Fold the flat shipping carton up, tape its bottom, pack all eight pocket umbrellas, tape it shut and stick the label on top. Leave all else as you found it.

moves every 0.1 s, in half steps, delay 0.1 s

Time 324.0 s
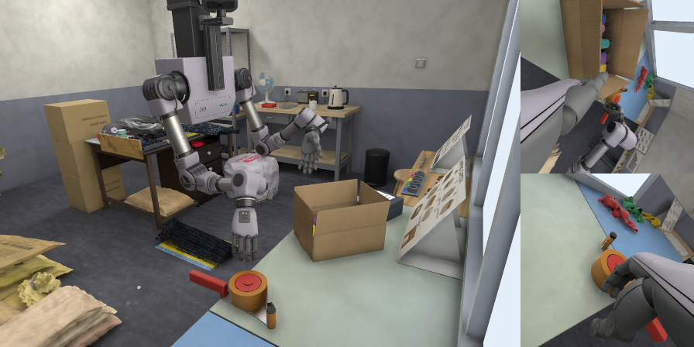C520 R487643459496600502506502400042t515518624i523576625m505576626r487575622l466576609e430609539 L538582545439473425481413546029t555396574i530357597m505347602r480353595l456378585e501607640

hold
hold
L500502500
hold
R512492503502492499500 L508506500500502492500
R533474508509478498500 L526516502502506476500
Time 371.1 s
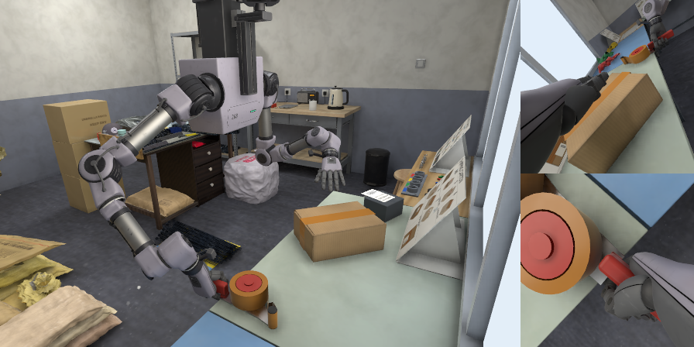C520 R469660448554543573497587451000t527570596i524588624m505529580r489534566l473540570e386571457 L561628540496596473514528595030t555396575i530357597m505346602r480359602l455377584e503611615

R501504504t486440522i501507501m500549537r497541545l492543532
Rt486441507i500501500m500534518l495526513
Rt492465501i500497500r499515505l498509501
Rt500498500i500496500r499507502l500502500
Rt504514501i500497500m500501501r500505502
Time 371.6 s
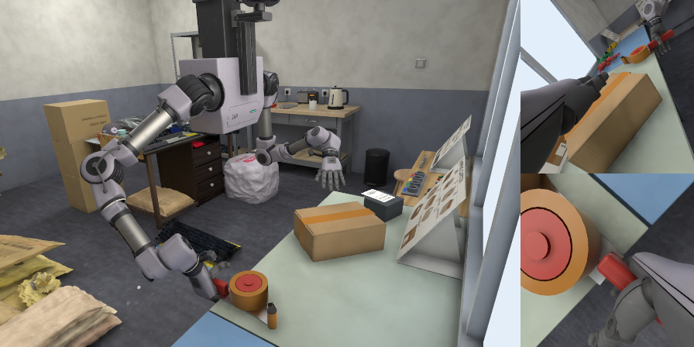C520 R469661449554541574497588453073t511499623i525594625m505578624r487575620l466577609e386572457 L561628540496596473514528595030t555396575i530357597m505346602r480359602l455377584e503611615

Rt504514501i500497500m500502501l499503500
Ri500497500
Ri500497500r500501500
Ri500497500
Ri500497500
Ri500497500
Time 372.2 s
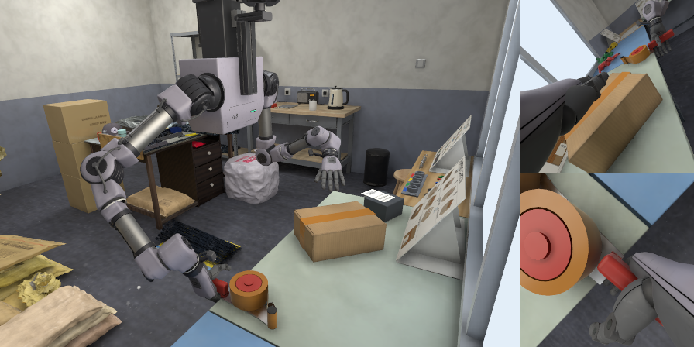C520 R469661449554541574497589454056t515513624i524587625m505580625r486581622l465581609e387572457 L561628540496596473514528595030t555396575i530357597m505346602r480359602l455377584e503611615

Ri500497500
Ri500497500
Ri500497500
Ri500497500
Ri500497500
Ri500497500
R491494488
R475482465
R463472448
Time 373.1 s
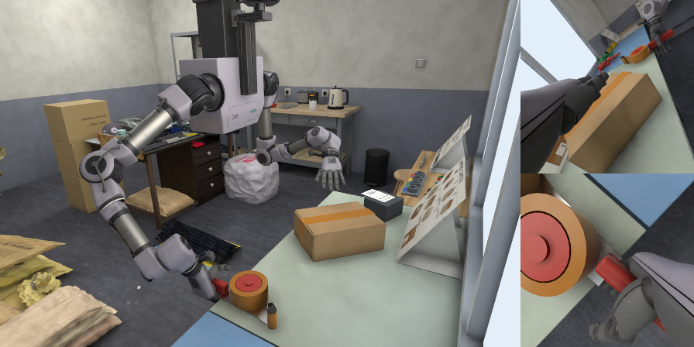C520 R468660447554541574497589454052t515513624i524580625m505580625r486581622l465581609e386571457 L561628540496596473514528595030t555396575i530357597m505346602r480359602l455377584e503611615

R460468443
R461470446
R463472448
R461470446
R461468446
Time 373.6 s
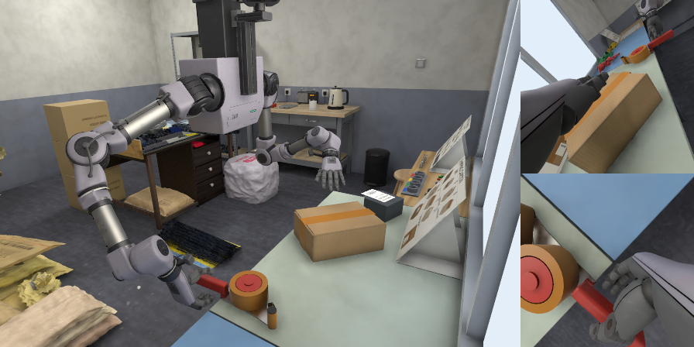C520 R457651432553541574496588453052t515513624i524580625m505580625r486581622l465581609e386555446 L561628540496596473514528595030t555396575i530357597m505346602r480359602l455377584e503611616

R471476458
R486490480
hold
hold
R500500500
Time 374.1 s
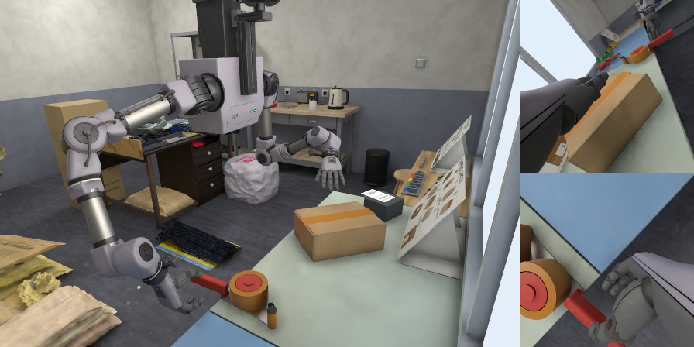C520 R452648426553541574497588453052t515513624i524580625m505580625r486581622l465581609e390544438 L561628540496596473514528595030t555396575i530357597m505346602r480359602l455377584e503611616

R512490491505508495500t500503500i500497500m500496500r500497500l501496500
R534474479513524487500t500507500i499493500m500493500r501493500l502492500
R552458469523536479500t500510500i499490500m500490500r501490500l502490500
R564444464529544472500t500510500i500495500m500495500r500495500l501494500
R566436462534546467500t500503500i500496500m500495500r500495500l501496500
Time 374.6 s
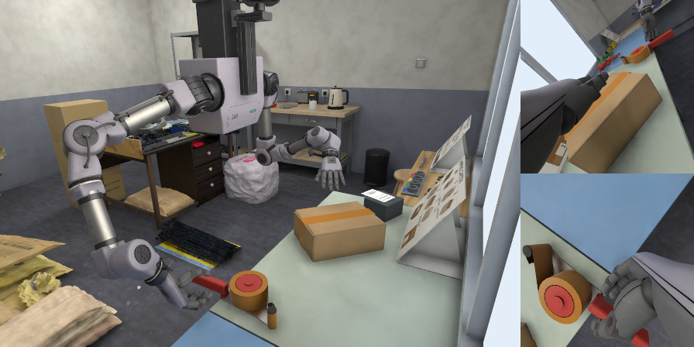C520 R459642421567529568498593462040t515519624i523574625m505574625r487574622l466573609e389546439 L561628540496596473514528595030t555396575i530357597m505346602r480359602l455377584e503611615

R560432463537544464500t500503500i500497500m500497500r500497500
R556428464540542460500t500503500m500498500
R551428469541538458500t501515496i499492498m500496498
R544428471541534456500t500501500i500499500m500499500
R537428472542532454500
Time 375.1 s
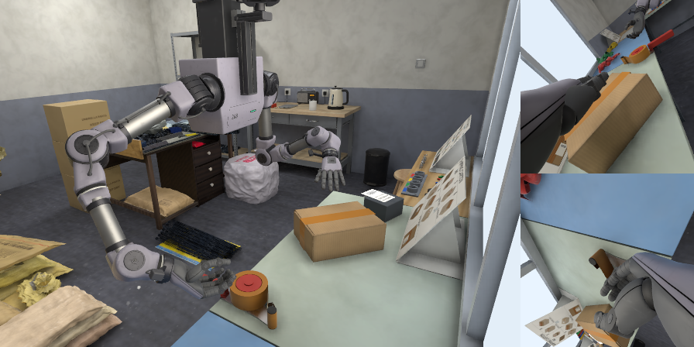C520 R477620409591478535526597496020t515531623i522565624m505567624r487569622l467570609e387554444 L561628540496596473514528595030t555396575i530357597m505346602r480359602l455377584e503611615

R530430476542528454500
R523430479542524452500m500501500
R517432481543522450500
R512434484541518448500
R506438485541516446500
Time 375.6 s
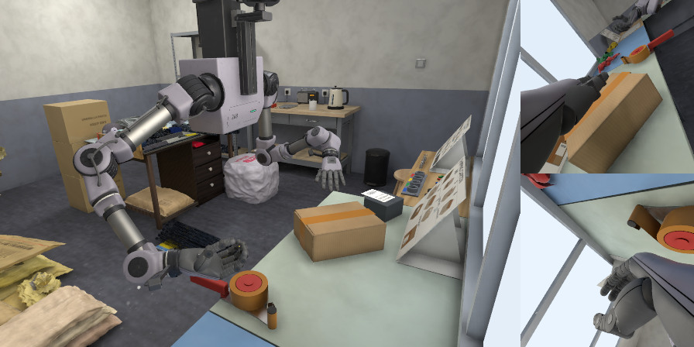C520 R483599402575434498565573519028t515526624i522568625m505568625r487569622l467570609e387564450 L561628540496596473514528595030t555396575i530357597m505346602r480359602l455377584e503611615

R501442486541514446500
R496448489540510446500
R492454490538508443500
R488460491536508443500
R485466492535508440500
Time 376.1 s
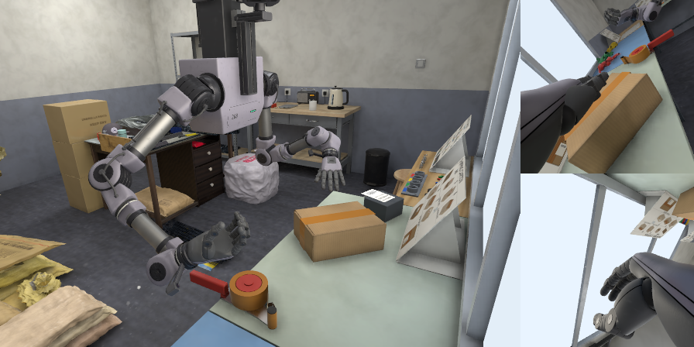C520 R481584397532413463593522529028t515525624i522568625m505569625r487569622l467570609e390578459 L561628540496596473514528595030t555396575i530357597m505346602r480359602l455377584e503611615

R483474494535506440500
R482480496533504440500
R482488498533504440500
R482498500531504439500
R483506502531504437500
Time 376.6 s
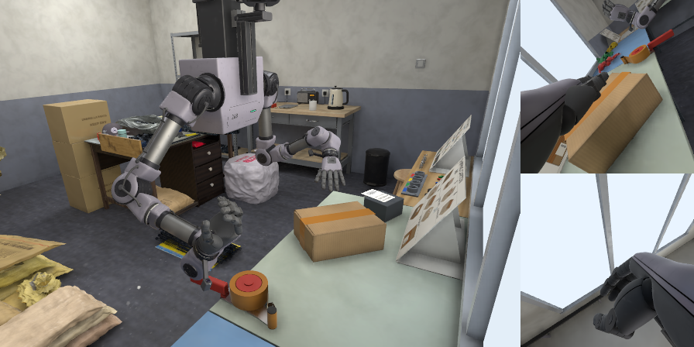C520 R474579394483425436589461522028t515525624i522568625m505569625r487569622l467570609e399592469 L561628540496596473514528595030t555396575i530357597m505346602r480359602l455377584e503611615

R487514503531504437500
R490522506531504437500
R496528509531506437500
R505536514533506438500
R513542515533504438500
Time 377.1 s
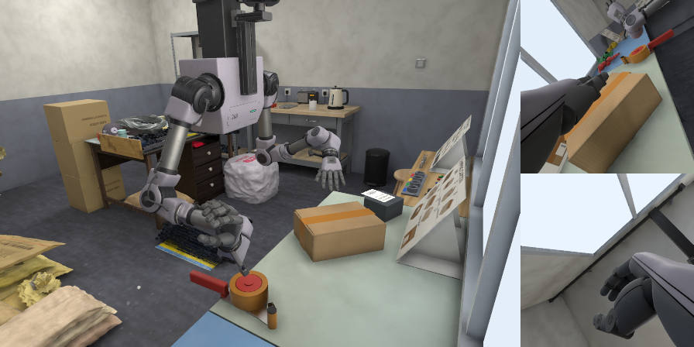C520 R470586395447467422552414501028t515525624i522568625m505569625r487569622l467570609e414604480 L561628540496596473514527595030t555396575i530357597m505346602r480359602l455377584e503611615

R522548522533504438500
R531552526535504438500
R546554533537504439500
R557552538537502441500
R563548539536500443500
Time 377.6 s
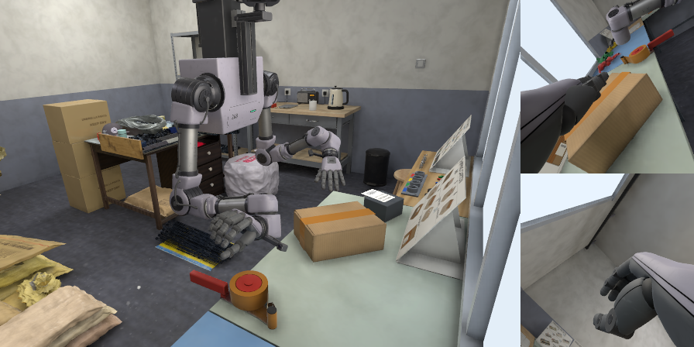C520 R478602402442527423497405470028t515525624i522568625m505569625r487569622l467570609e433612492 L561628540496596473514527595030t555396575i530357597m505346602r480359602l455377584e503611615

R561540539532500452500
R546528529522500466500
R522512513510500484500
hold
hold
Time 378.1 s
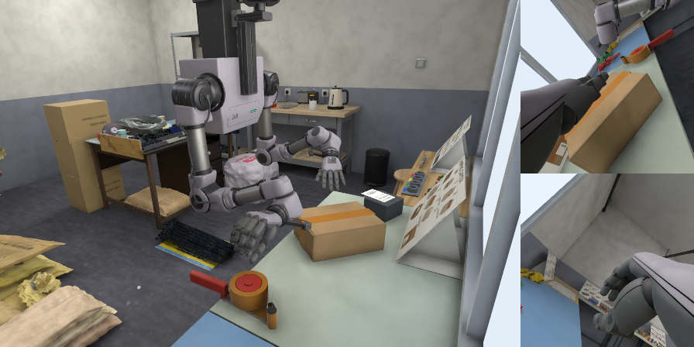C520 R490610410456557431468418452028t515525624i522568625m505569625r487569622l467570609e448613500 L561628540496596473514528595030t555396575i530357597m505346602r480359602l455377584e503611615

R500500500
B500500502
B500500506
B499501513
B499501520
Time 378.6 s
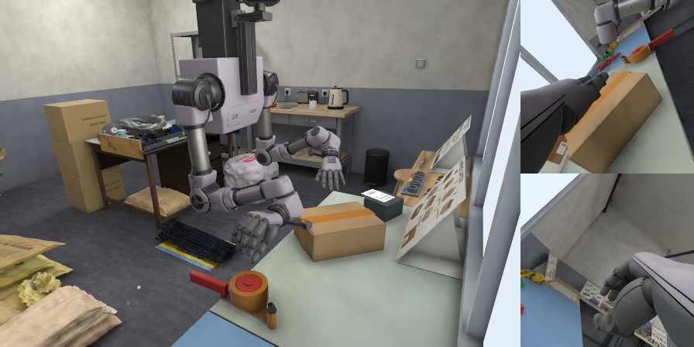C520 R492610410457557430469418452028t515525624i522568625m505569625r487569622l467570609e449613500 L561628541496596473513528595030t555396575i530357597m505346602r480359602l455377584e503611616

B499501528
B499501534
B498501540
B498502546
B498502553
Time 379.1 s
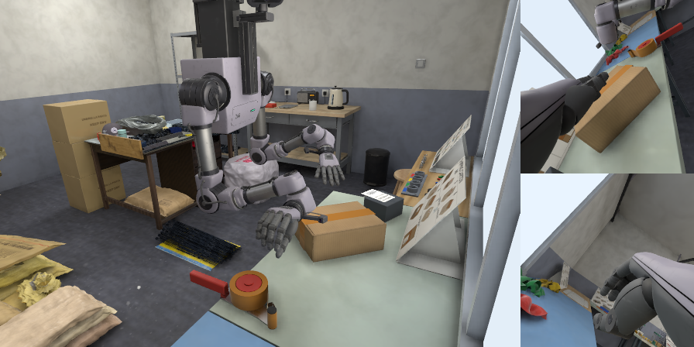C520 R509610415465557426475418448028t515525624i522568625m505569625r487569622l467570609e454613499 L562628554500596472502528596030t555396575i530357597m505346602r480359602l455377584e496611620

B498502558
B497502562
B497502567
B497502572
B497502576
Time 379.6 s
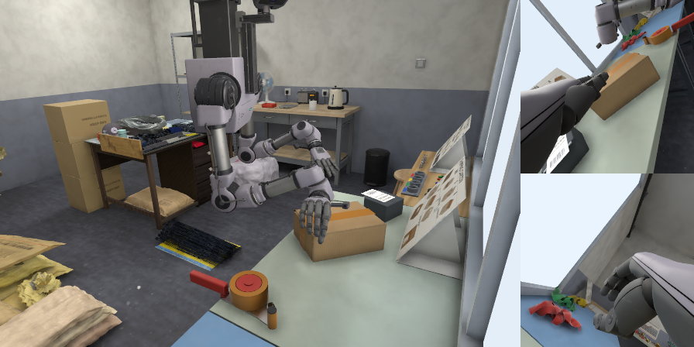C520 R539610431483557420488418444028t515525624i522568625m505569625r487569622l467570609e466613500 L559628578506596473479528594030t555396575i530357597m505346602r480359602l455377584e480611627

B497503578
B497503580
B497503584
B496503584
B496503586
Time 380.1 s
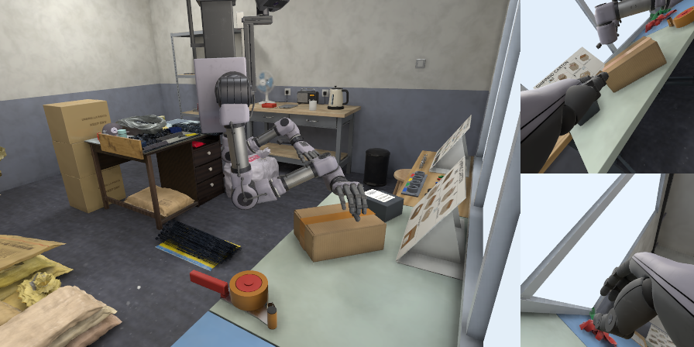C520 R572610460508557418505418443028t515525624i522568625m505569625r487569622l467570609e482613504 L547628606514596476453528584030t555396575i530357597m505346602r480359602l455377584e458611631

B496503587
B497503586
B497503584
B496502584
B496502581
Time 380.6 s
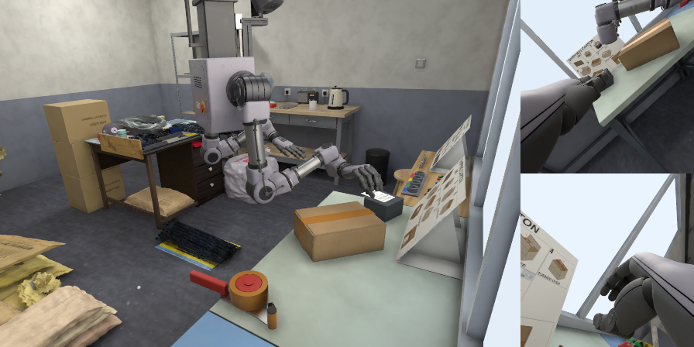C520 R593610496531557424521418447028t515525624i522568625m505569625r487569622l467570609e496613514 L528628630520596481431528567030t555396575i530357597m505346602r480359602l455377584e433611627

B497503578
B497503576
B497502570
B497502567
B498502562
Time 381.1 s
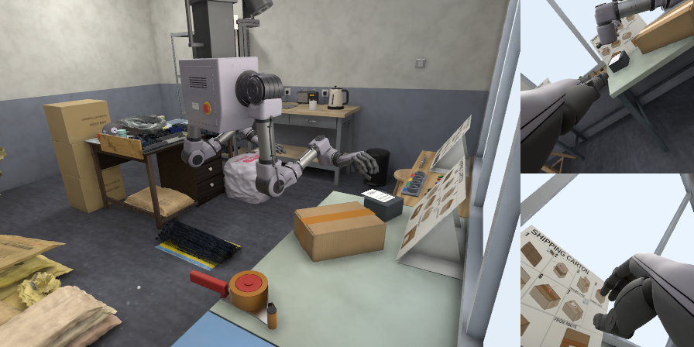C520 R604610541553557437536418456028t515525624i522568625m505569625r487569622l467570609e505613527 L501628647525596488414528542030t555396575i530357597m505346602r480359602l455377584e413611616

B498502558
B498502552
B498502545
B498501540
B499501533
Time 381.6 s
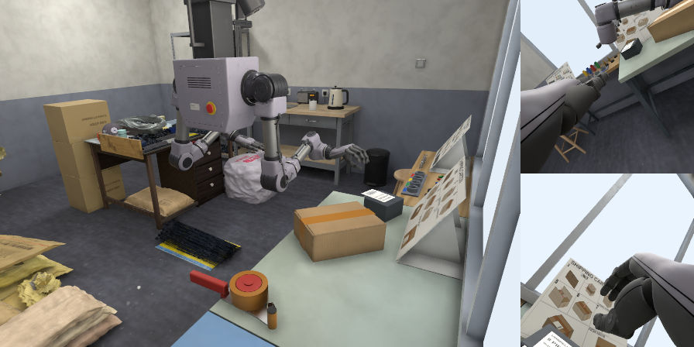C520 R604610569564557449544418464028t515525624i522568625m505569625r487569622l467570609e509613537 L482628654527596493407528524030t555396575i530357597m505346602r480359602l455377584e401611606

B499501526
B499501519
B499500512
B500500506
hold
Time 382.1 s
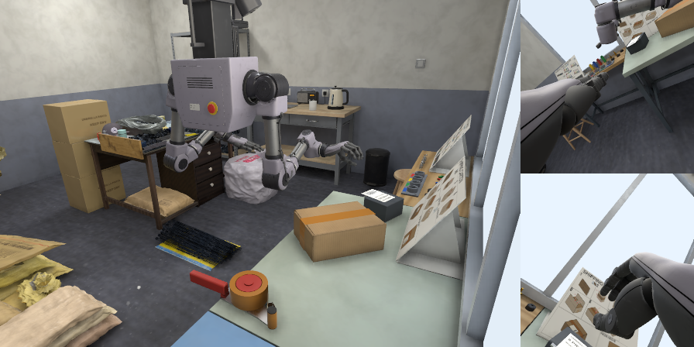C520 R602610580568557454547418467028t515525624i522568625m505569625r487569622l467570609e511613541 L474628655527596495405528517030t555396575i530357597m505346602r480359602l455377584e397611600

hold
hold
hold
hold
hold
R500510500
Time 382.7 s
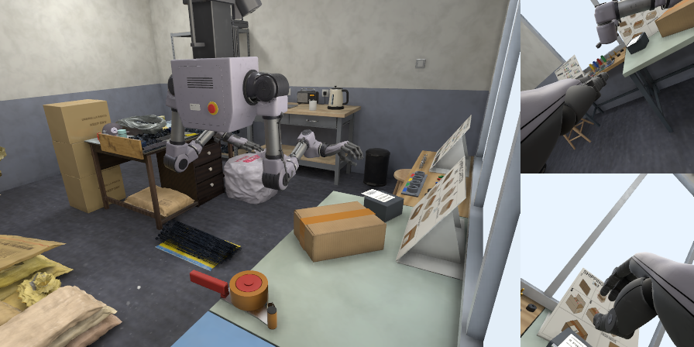C520 R602610581568557454547418467028t515525624i522568625m505569625r487569622l467570609e511613541 L474628655527596495405528517030t555396575i530357597m505346602r480359602l455377584e397611600

R501520502
R501526502
R501528502
R501532502
R500532502
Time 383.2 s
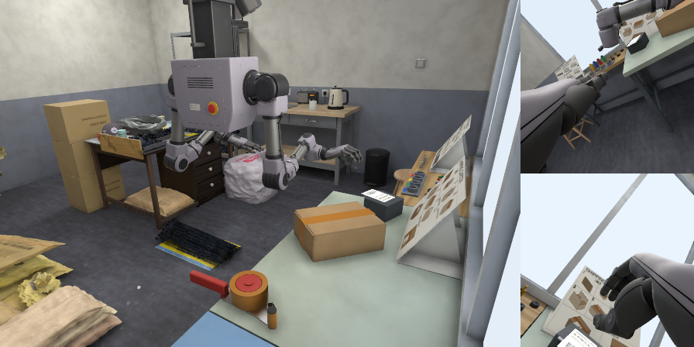C520 R602615581568557454547418467028t515525624i522568625m505569625r487569622l467570609e511613541 L474628655527596495405528517030t555396575i530357597m505346602r480359602l455377584e397611600

R500530500
R500532500
R500532500
R500532500
R499530498
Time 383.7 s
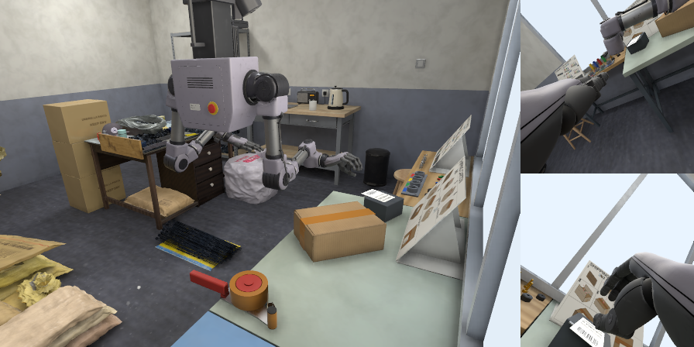C520 R602624581568557454547418467028t515525624i522568625m505569625r487569622l467570609e511613542 L474628655527596495405528517030t555396575i530357597m505346602r480359602l455377584e397611600

R499530498
R499532496500500502500
R499530498
R497528497
R497522497
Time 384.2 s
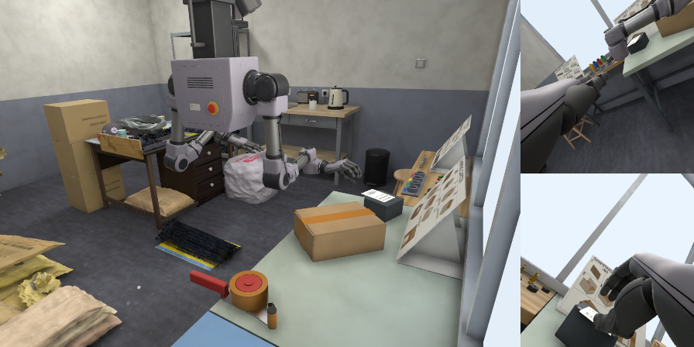C520 R602632581568557454547418468028t515525624i522568625m505569625r487569622l467570609e511613542 L474628655527596495405528517030t555396575i530357597m505346602r480359602l455377584e397611600

R499512498
R500504498
hold
R500500500
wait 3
R500498502
hold
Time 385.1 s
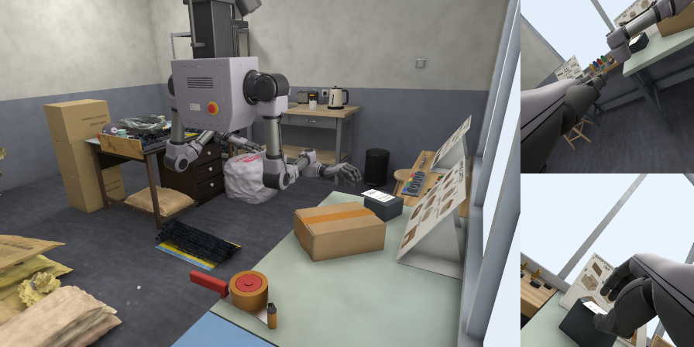C520 R602635580567558454548418467028t515525624i522568625m505569625r487569622l467570609e511613542 L474628655527596495405528517030t555396575i530357597m505346602r480359602l455377584e397611600

hold
hold
R518518477
R532534458
R536530451
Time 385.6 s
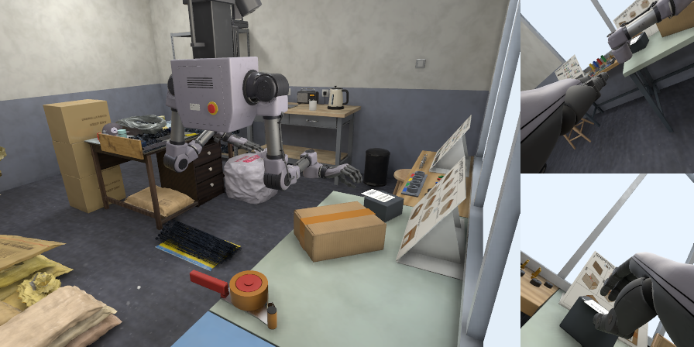C520 R604638577567558454548418467028t515525624i522568625m505569625r487569622l467570609e513613540 L474628656527596495405528517030t555396575i530357597m505346602r480359602l455377584e397611600

R528516461
R522510468
R521506472
R515502481
R506500493
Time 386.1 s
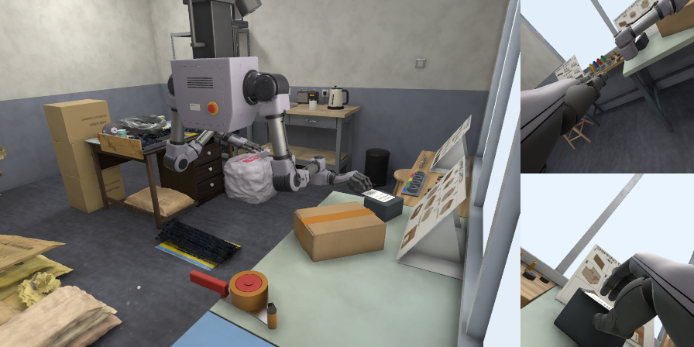C520 R611642568568557454547418467028t515525624i522568625m505569625r487569622l467570609e521612532 L474628655527596495405528517030t555396575i530357597m505346602r480359602l455377584e397611600

hold
hold
Rt500502500i500499500m500499500r500498500l500498500
Rt500505500i500496500m500495500r500495500l501495500
hold
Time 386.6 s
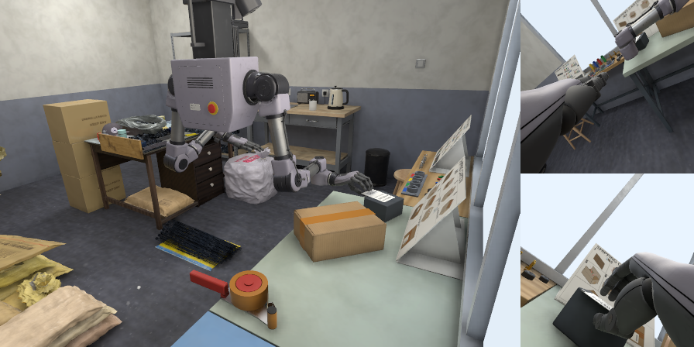C520 R611642567567558454548418467026t515526624i522567625m505568625r487568622l467569609e521612531 L474628655527596495405528517030t555396575i530357597m505346602r480359602l455377584e397611600

Rt500505500i500496500m500495500r500495500l501495500
Rt500504500i500496500m500495500r500495500l501496500
Rt500504500i500496500m500495500r500495500l501496500
Rt500504500i500495500m500495500r500495500l501496500
Rt500504500i500495500m500495500r500495500l501496500
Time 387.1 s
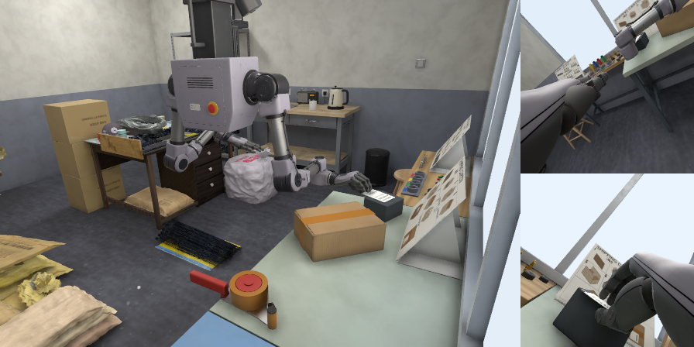C520 R611642568567558454548418467013t515533624i522562625m505560625r488561622l469562609e521612531 L474628655527596495405528517030t555396575i530357597m505346602r480359602l455377584e397611600

Rt500504500i500495500m500495500r500495500l501496500
Rt500504500i500495500m500495500r500495500l501495500
Rt500504500i500495500m500495500r500495500l501495500
Rt500505500i500495500m500499500l501495500
R500500498500498500500t500503499i500499499m500498499r500496500l501496500
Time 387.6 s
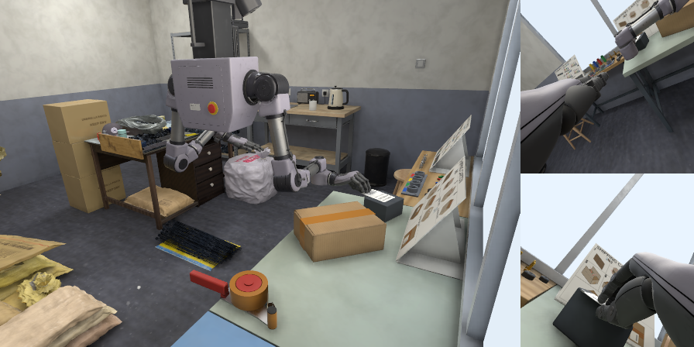C520 R611641568567558454547418467003t515537625i521554626m505555626r489552622l470554609e521612531 L474628655527596495405528517030t555396575i530357597m505346602r480359602l455377584e397611600

Rt501507497i500497498m500497498r500496500l501496500
Rt501509497r500498499
Ri500496499m500497499r500498499
Ri500497499r500498499
Rt501510497i500496499r500498499
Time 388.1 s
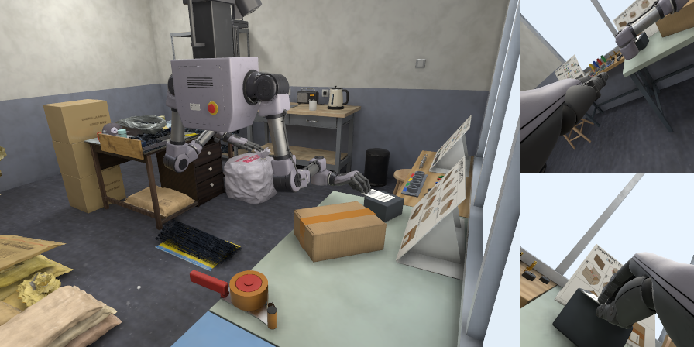C520 R611641568568557454548418468001t515538625i521553625m505554626r489551622l471550609e521612530 L474628655527596495405528517030t555396575i530357597m505346602r480359602l455377584e397611600

Rt501511496m500496498
R498500501t501512496i500496498
R488490516t501512496i500495498
R476480533m500495498
R464470549
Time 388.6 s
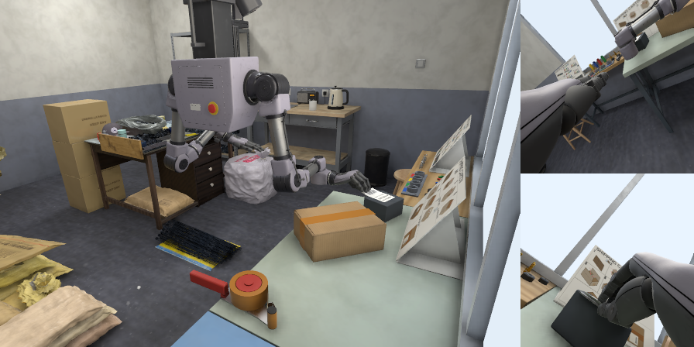C520 R611640568568557454547418468000t515541624i521554625m505554625r489550622l471550609e520612531 L475628655527596495405528517030t555396575i530357597m505346602r480359602l455377584e397611600

R461462552
R472440541
R478420532
R482410525t501507497i499493497
R485406519
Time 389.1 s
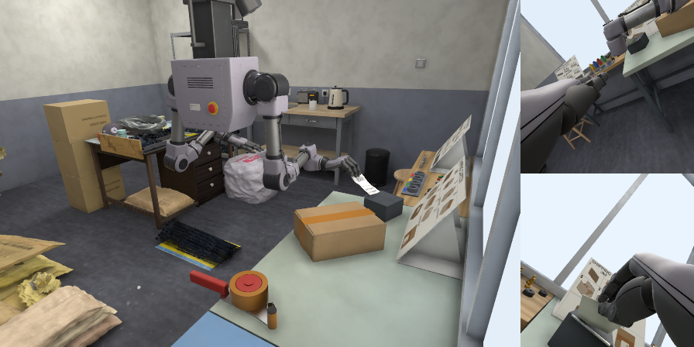C520 R602624580568558454548418468000t515542624i521553625m505553625r489549621l471549609e511613539 L474628655527596495405528517030t555396575i530357597m505346602r480359602l455377584e397611600

R494404509
R500408502
R502440499
hold
R500498500
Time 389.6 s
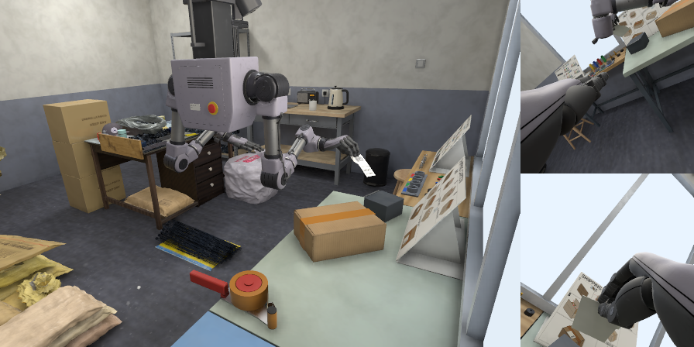C520 R601604582568558455548418468000t515541623i521552625m505553625r489549621l471549609e509613543 L474628655527596495405528517030t555396575i530357597m505346602r480359602l455377584e397611600

hold
hold
B499501496
B498502490
B496503482
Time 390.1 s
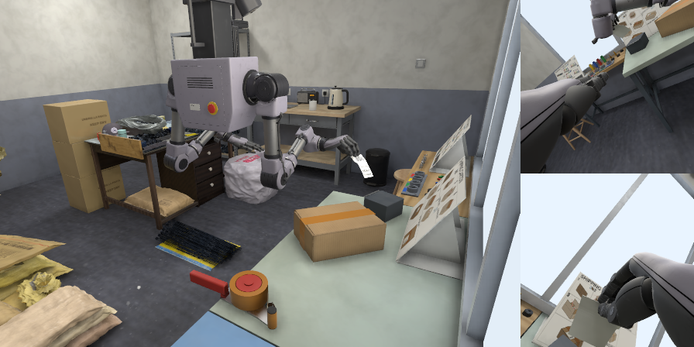C520 R601604581568558454547418468000t515541623i521552625m505553625r489549621l471549609e509613543 L474628655527596495406528518030t555396575i530357597m505346602r480359602l455377584e397611600

B495504474
B493506467
B492508461
B490509454
B489510448
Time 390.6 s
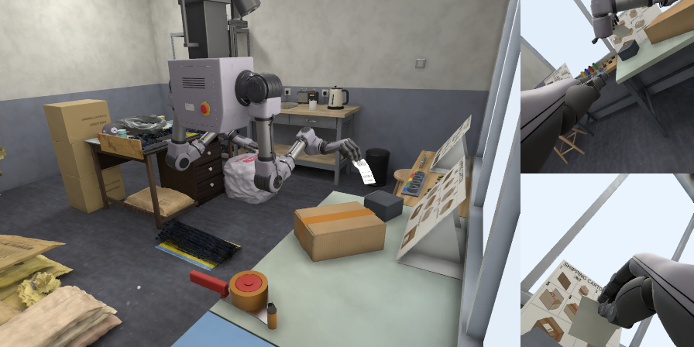C520 R598604563562558446543418462000t515541623i521552625m505553625r489549621l471549609e503613537 L481628651526596492408527529030t555396575i530357597m505346602r480359602l455377584e397611605

B488511442
B488512436
Rt502508498i500495498 B486513430
B485514428
B484515423
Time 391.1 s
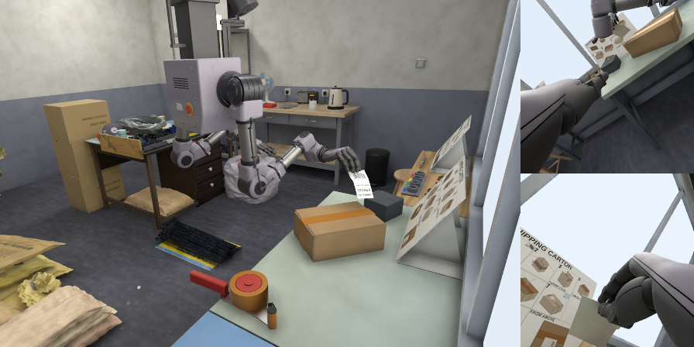C520 R585604528548558434534418453000t515541624i521552625m505552625r489549621l471549609e488613525 L492628642524596486417527549030t555396575i530357597m505346602r480359602l455377584e400611615

B484516420
B484516418
B484516415
B483517415
B483517414
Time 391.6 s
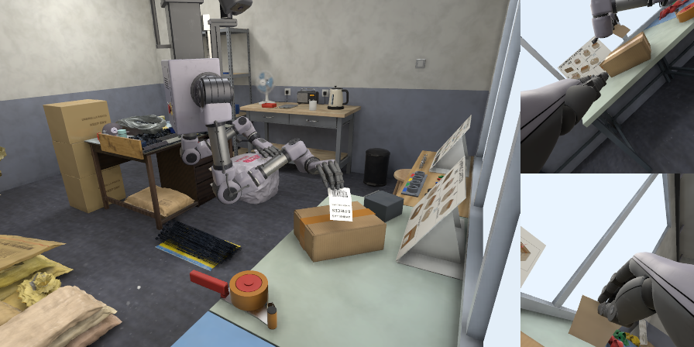C520 R558604489526558423518418445000t515541624i521553625m505553625r489549621l471549609e465613516 L503628625518596480436527572030t555396575i530357597m505346602r480359602l455377584e407611627

B483517415
B483517414
R500500500 B484516417
B484515420
B485515424
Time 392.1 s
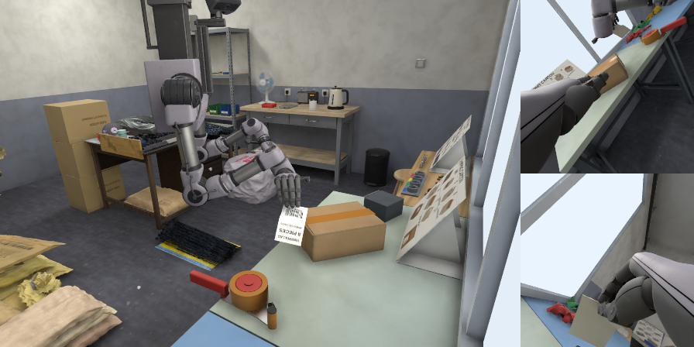C520 R518604460500558418500418442000t515541624i521553625m505553625r489549621l471549609e438613513 L508628606511596475461527588030t555396575i530357597m505346602r480359602l455377584e418611638

B485514426
B486513431
B487512434
B488511441
B489511445
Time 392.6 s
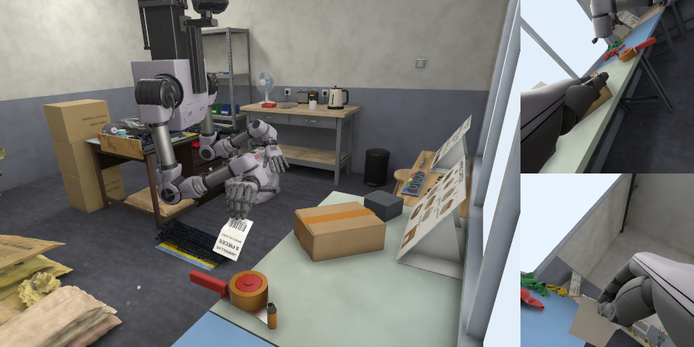C520 R480604445479558421485418444000t515541624i521553625m505553625r489549621l471549609e415613518 L508628589504596473485527595030t555396575i530357597m505346602r480359602l455377584e429611643

B490509453
B492508459
B493506466
B494505472
B496504480
